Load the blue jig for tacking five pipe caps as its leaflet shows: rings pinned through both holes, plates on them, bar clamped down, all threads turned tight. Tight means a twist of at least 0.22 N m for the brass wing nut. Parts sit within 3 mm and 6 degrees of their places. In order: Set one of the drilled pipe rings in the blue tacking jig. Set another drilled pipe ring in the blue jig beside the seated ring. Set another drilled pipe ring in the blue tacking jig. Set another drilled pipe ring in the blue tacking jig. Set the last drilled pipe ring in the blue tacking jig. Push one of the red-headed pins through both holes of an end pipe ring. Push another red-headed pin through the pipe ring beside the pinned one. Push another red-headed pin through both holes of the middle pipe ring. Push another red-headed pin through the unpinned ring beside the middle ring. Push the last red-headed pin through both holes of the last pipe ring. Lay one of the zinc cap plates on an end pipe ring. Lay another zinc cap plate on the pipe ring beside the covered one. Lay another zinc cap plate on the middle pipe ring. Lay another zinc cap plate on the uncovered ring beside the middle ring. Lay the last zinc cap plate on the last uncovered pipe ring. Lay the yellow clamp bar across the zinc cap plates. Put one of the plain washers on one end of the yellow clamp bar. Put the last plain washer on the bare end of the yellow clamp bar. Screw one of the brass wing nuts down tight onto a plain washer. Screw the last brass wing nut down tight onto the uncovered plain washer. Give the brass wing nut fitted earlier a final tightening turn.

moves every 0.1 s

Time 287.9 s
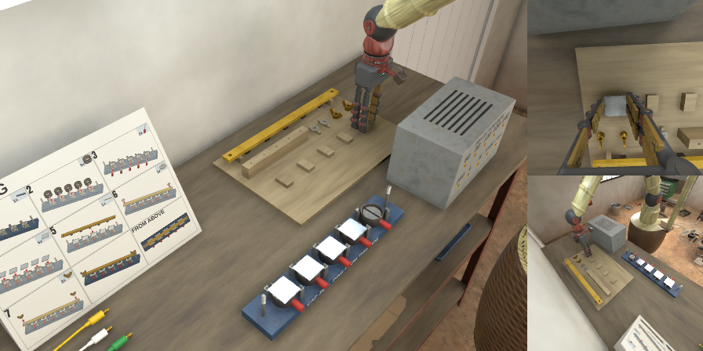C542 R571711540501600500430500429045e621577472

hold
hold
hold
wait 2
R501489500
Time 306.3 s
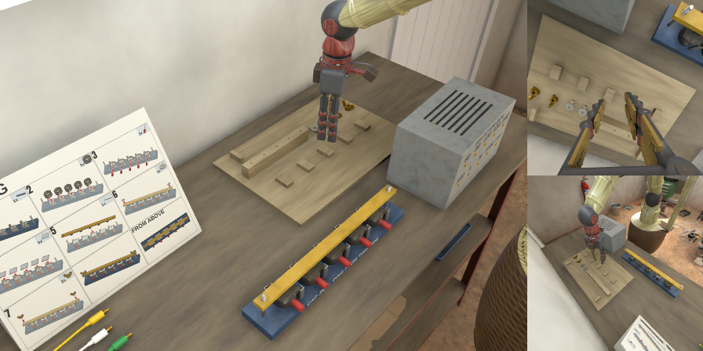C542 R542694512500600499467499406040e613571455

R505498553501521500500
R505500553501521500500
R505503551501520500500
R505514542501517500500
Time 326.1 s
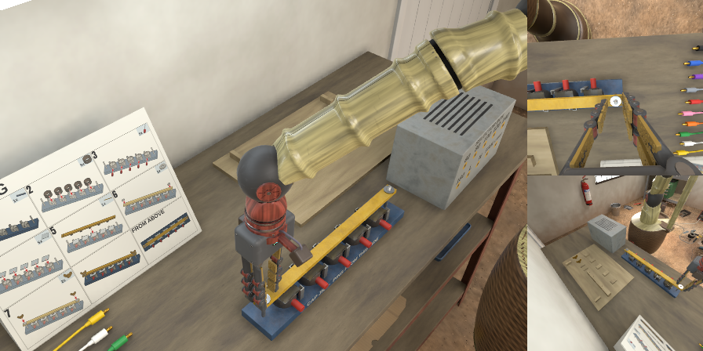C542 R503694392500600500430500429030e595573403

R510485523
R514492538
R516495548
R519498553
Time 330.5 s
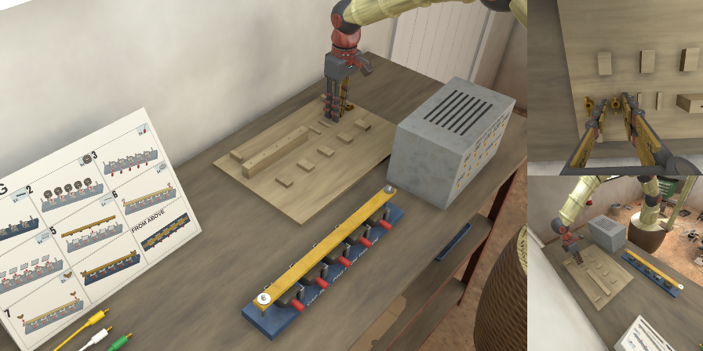C542 R553712552500600500430500429027e611591480

R501498500500500500482
hold
hold
hold
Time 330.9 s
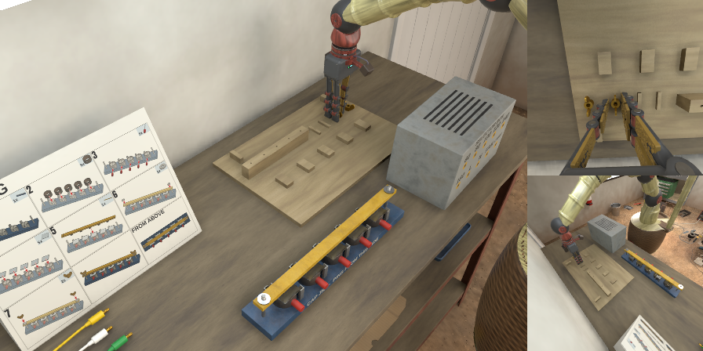C542 R552712552500600500430500429022e611591480

hold
hold
hold
hold
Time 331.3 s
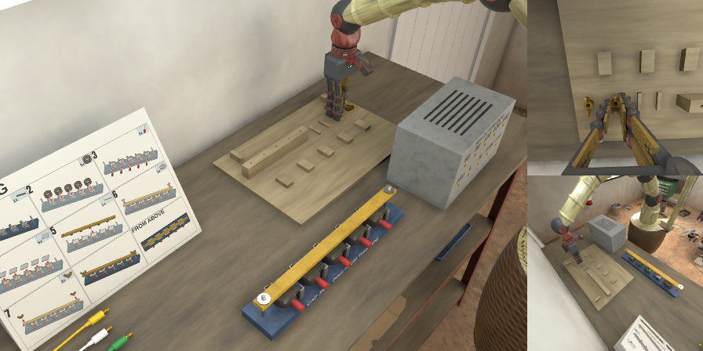C542 R553712552500600500430500429015e611591480

hold
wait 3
R501488499
R501476498500499500500
R500460495500497500500
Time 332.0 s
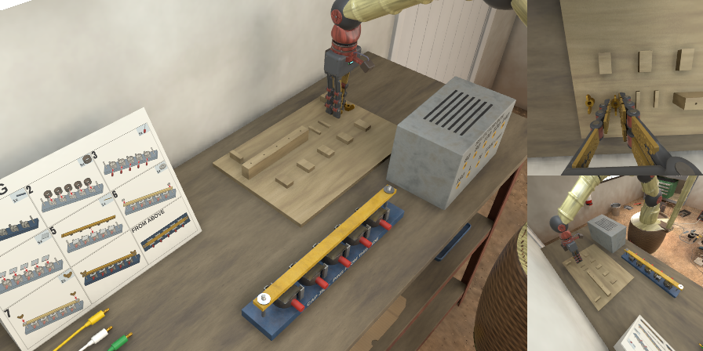C542 R552708552500600500430500428015e612589479

R499453489500493500500
R494457478500486500500
R490470466500478500500
R487485456500471499500
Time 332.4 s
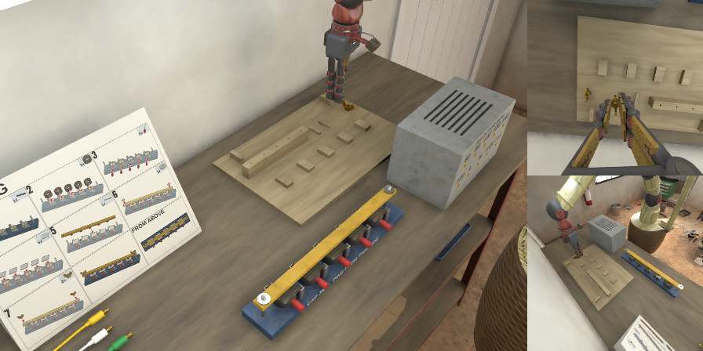C542 R550693545500600501442500418015e614578470

R485494450499467499500
R484499448499465500500
R484499448499464500500
R485498447499464500500
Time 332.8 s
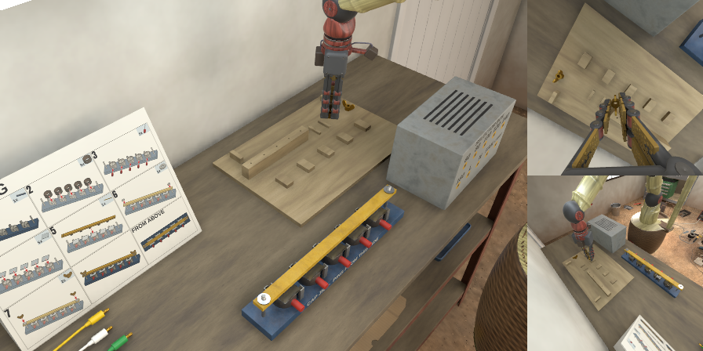C542 R543691521501600501495501400015e613572459

R484498447499465500500
R484499447499465500500
R484499447499464501500
R484498447499464501500
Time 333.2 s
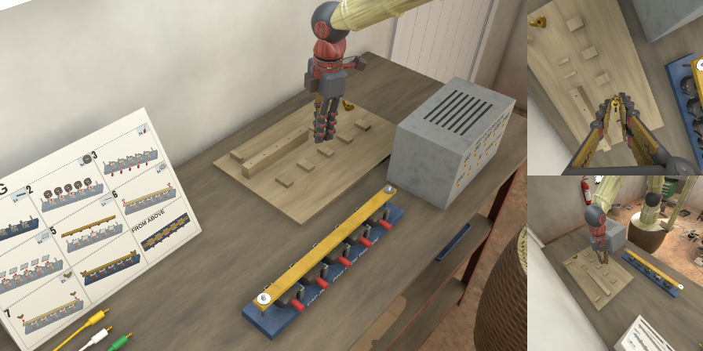C542 R535691498500600500546500411015e612568447

R485498447500465500500
R484498447500465500500
R484498447499464500500
R484499447499464500500
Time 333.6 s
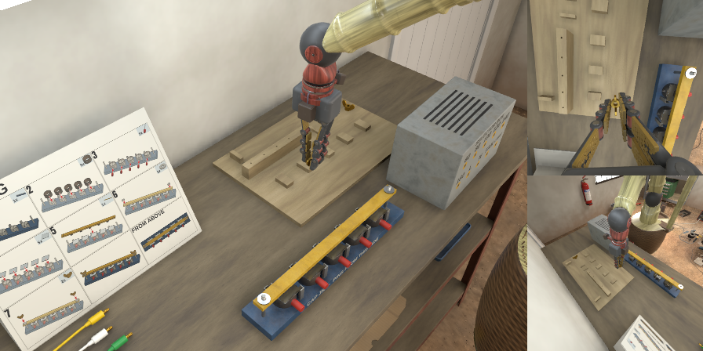C542 R528691475501600501585500448015e610566437

R484499447499465501500
R484498447499465501500
R485498447499464500500
R485498447499464500500
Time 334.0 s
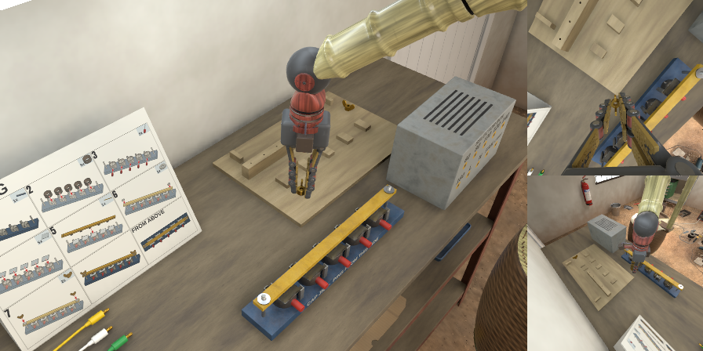C542 R521691452500600501600500498015e607566428

R484498447499465500500
R484498448500465501500
R484498448500464501500
R484498447499464500500
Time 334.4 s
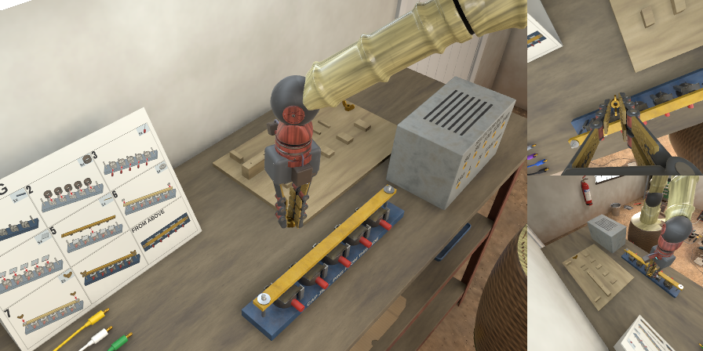C542 R514691429500600501587499550015e604567418

R484498447499465500500
R484498447499465501500
R485499448499465501500
R486498452499467500500
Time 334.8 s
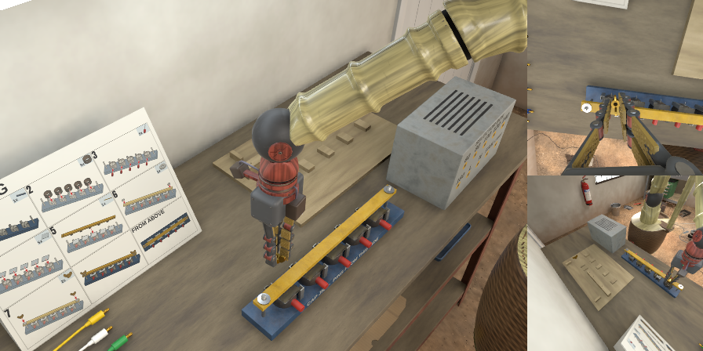C542 R508691409500600501555499583015e599570409

R487498458499471500500
R491498469499479501500
R495498480499487501500
R499498491499494501500
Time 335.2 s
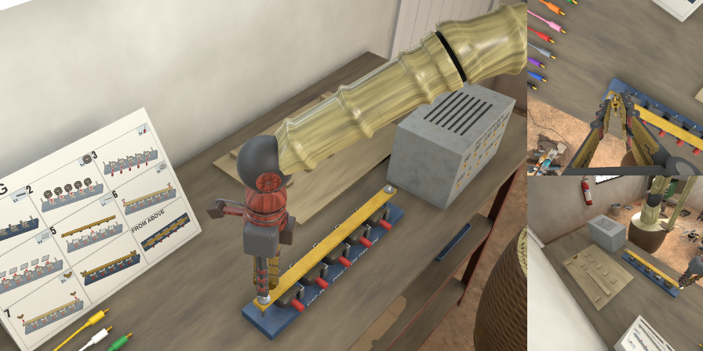C542 R502691392500600500519500598015e596572403

hold
R502498500500500500500
R501498500
hold
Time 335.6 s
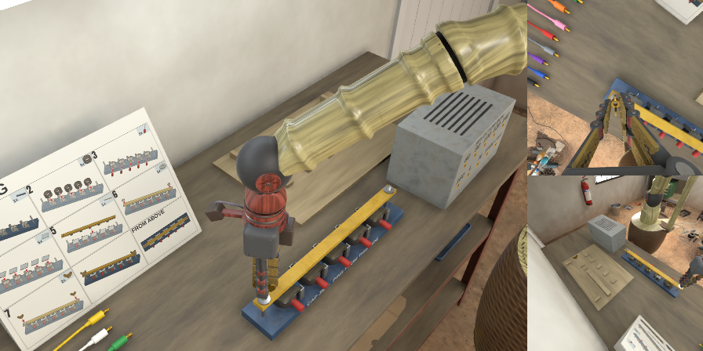C542 R502691392500600500517500598015e596573403

hold
hold
R502499500
R502501500
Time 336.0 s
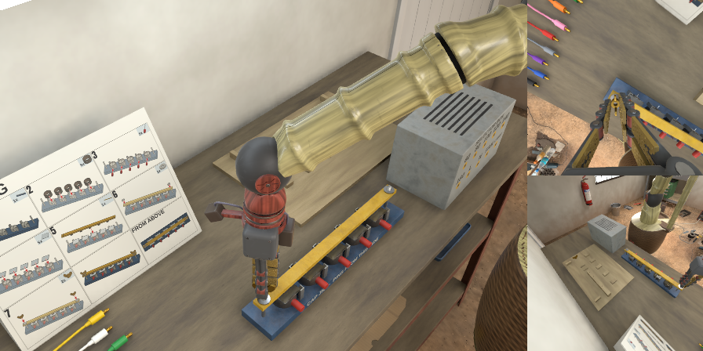C542 R502692392500600500517500598015e595573403

R501502500
R501503499
R501503499
R502503499
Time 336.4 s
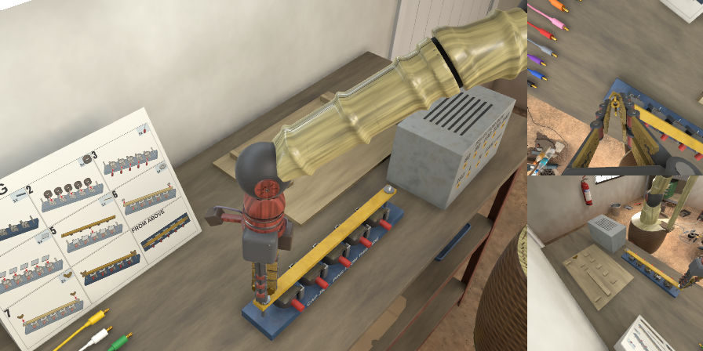C542 R502694391500600500517500598015e595574403

R502502500
R502502500
R501502500
R501502500
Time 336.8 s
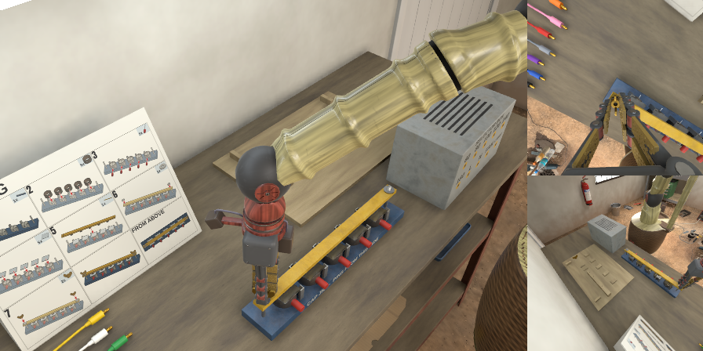C542 R502695391500600500517500598015e594574403

R501501500
hold
hold
R501502500
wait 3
R501501501
R502501501
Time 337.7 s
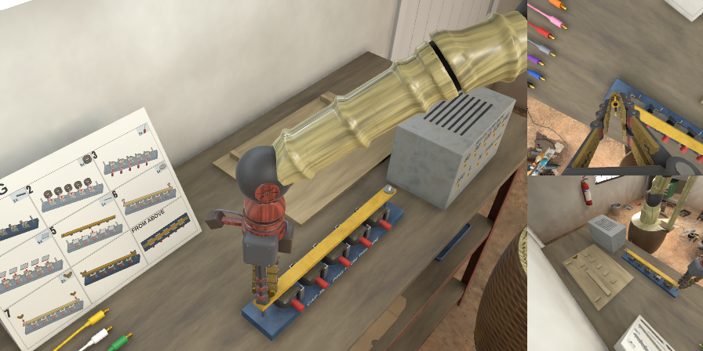C542 R502695391500600500517500598015e594575403

R502501500501500500500
R502501499
hold
R501501499
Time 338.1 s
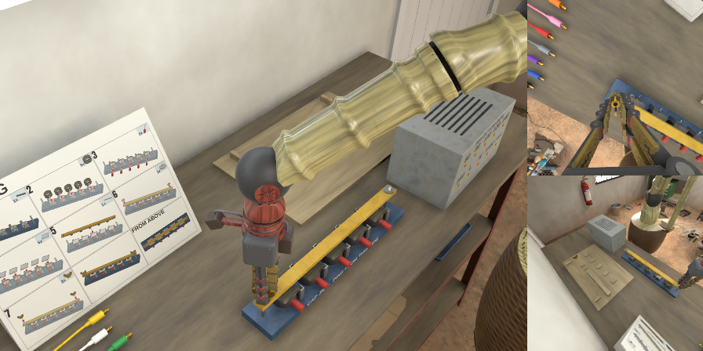C542 R502695391500600501517499598015e594575402

R500501500
hold
hold
hold
R499501502
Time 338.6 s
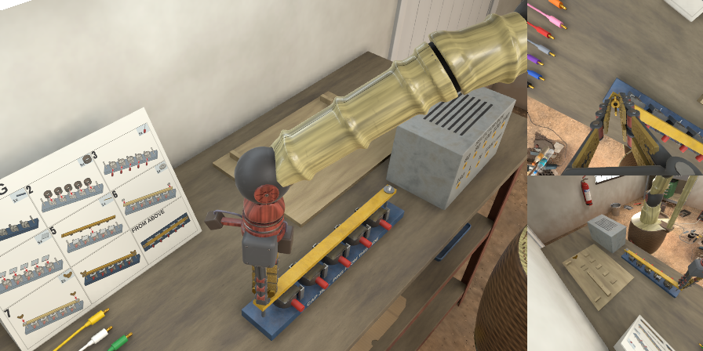C542 R502695391501600501517499598015e593575402

R500501502
R501501502
R502501502
R503501501
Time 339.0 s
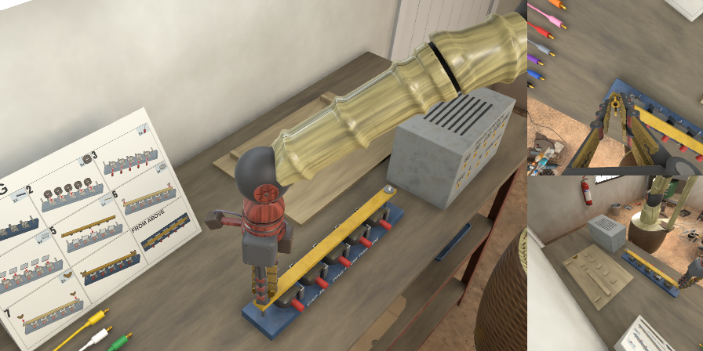C542 R502696391501600500517500598015e593575402

R504501500
hold
R504501499
hold
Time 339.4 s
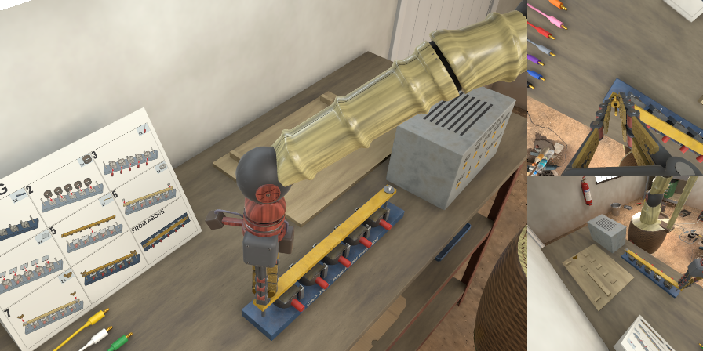C542 R502696391500600500517500598015e594574402

R505502500
hold
R505501499
R506502498
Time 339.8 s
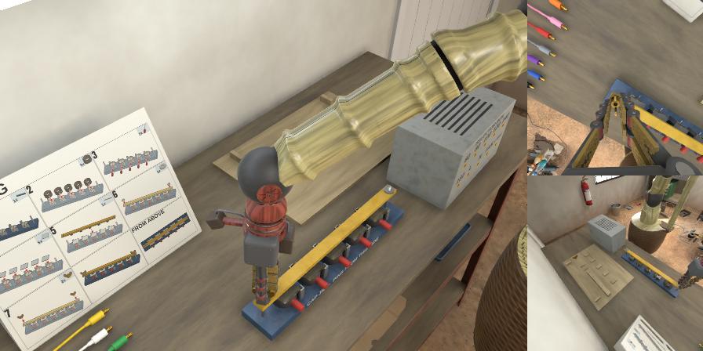C542 R502696391499600501517499598015e594574402

R507502497
hold
R502498499500500500500
hold
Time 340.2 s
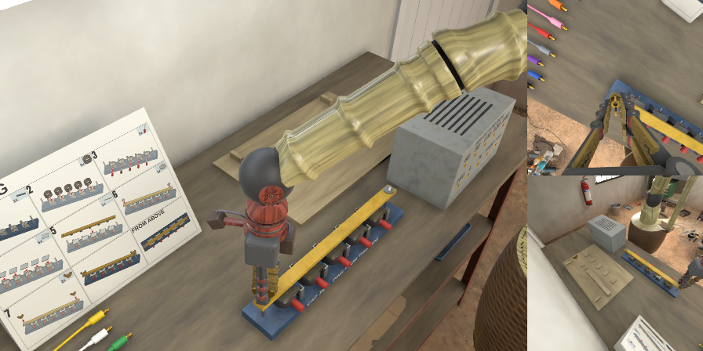C542 R502696391499600501518499598015e595574402

hold
hold
hold
R502498499499523500500
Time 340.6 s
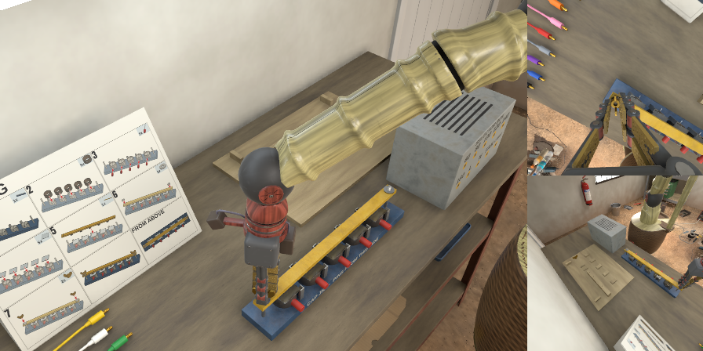C542 R502696391499600501521499598015e595574402

R502498499499546500500
R502498499499555500500
R502498500499555501500
R502498500499556501500
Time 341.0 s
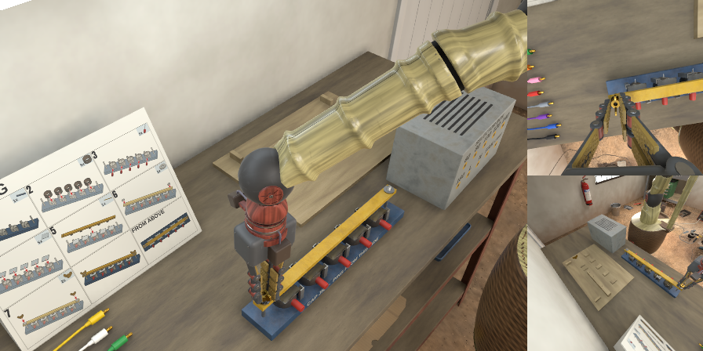C542 R502696391499600501579500562015e595574402

R502498500498556501500
R502499500498556500500
R502499500499556500500
R502499500499555500500
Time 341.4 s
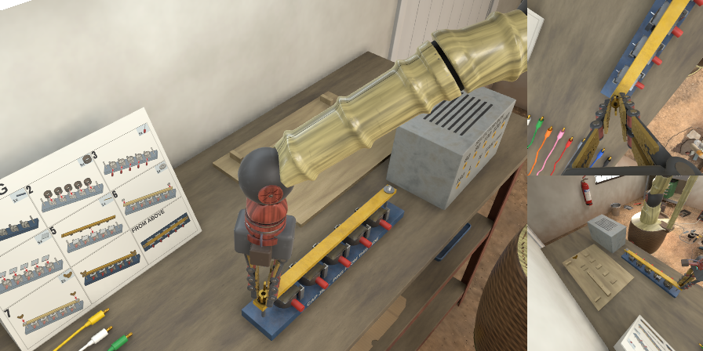C542 R502696392499600501596502474015e595574402

R503499500499555501500
R503499500499556501500
R503499499499556500500
R503499499499555500500
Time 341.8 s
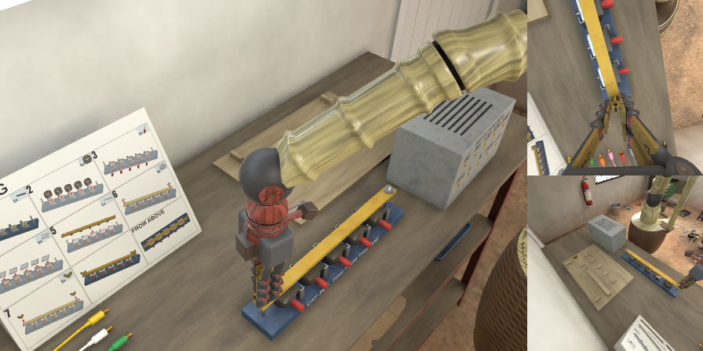C542 R502696392499600502546502411015e595574402

R503499499498555500500
R503499499498555501500
R502499499499556501500
R502499499499556500500
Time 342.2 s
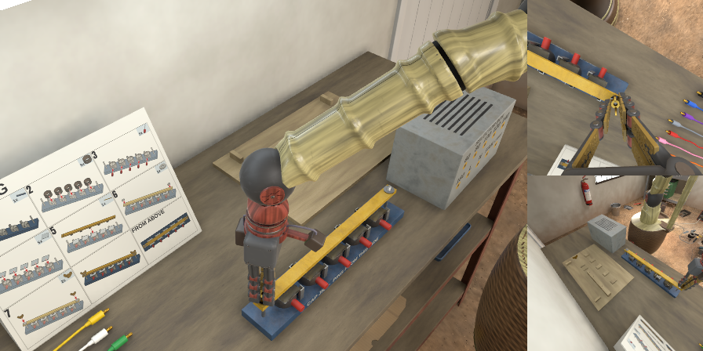C542 R502696392498600502476501403015e595574402

R502499499498555500500
R502499499498555501500
R502499499499556501500
R502499499499556501500
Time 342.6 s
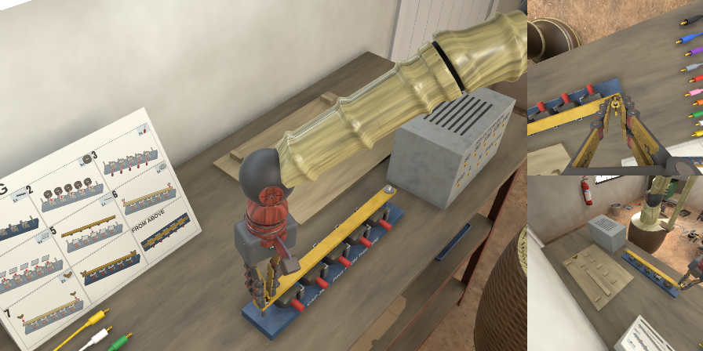C542 R502696392499600502408500461015e595574402

R502499499499555501500
R502499499498555501500
R502499499498555501500
R502499499499556501500
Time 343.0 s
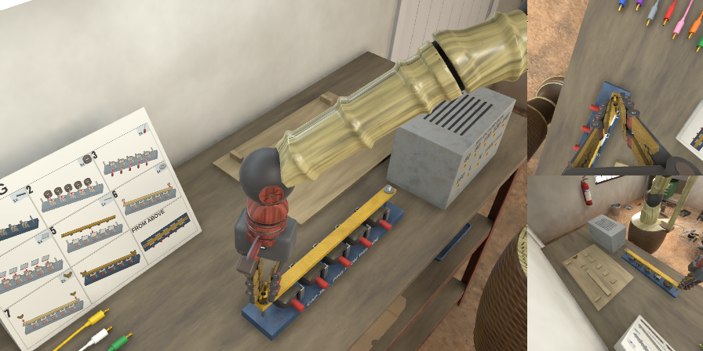C542 R502696392499600501408498540015e595574402

R501499499499556500500
R501499499499555500500
R501499499499551501500
R502499499499533501500
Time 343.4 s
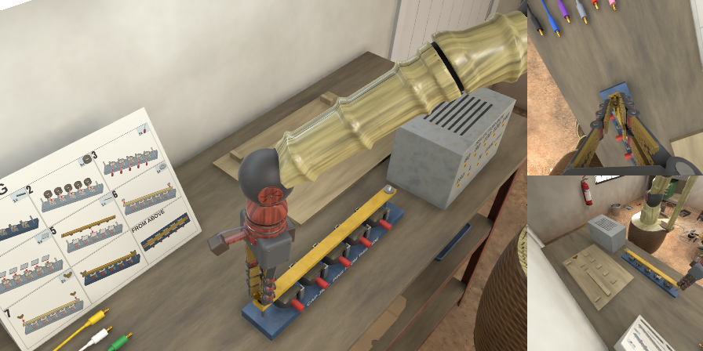C542 R502696391499600501462498592015e595574402

hold
R502499499500502500500
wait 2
R502498500500500500500
hold
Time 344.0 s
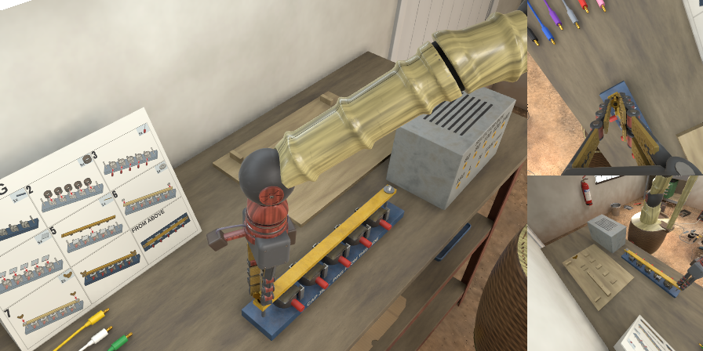C542 R502696391499600501467498594015e595574402

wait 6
R502498500500500500533
hold
hold
hold
hold
hold
